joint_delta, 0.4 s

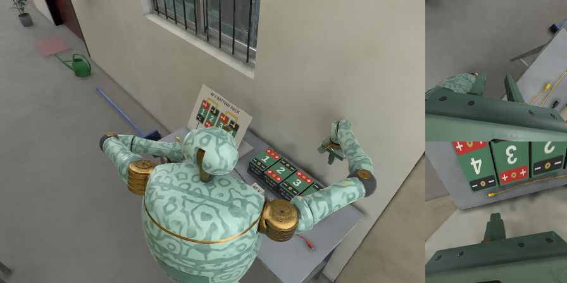R joints 100 50 -99 72 -120 98 -158, 575 -394 239, 8 -4 -100, 50 86 0, 0. L joints 73 64 -90 140 114 -139 -140, 299 323 163, 1 42 -91, 100 0 1, 39. Torso joints 358. Base. Camera -447 -242 1265, 66 28 -70, 37 -93 -3

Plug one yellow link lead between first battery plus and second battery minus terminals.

R514508497514499507503500 L519502491508511498508500 T487 B500500500
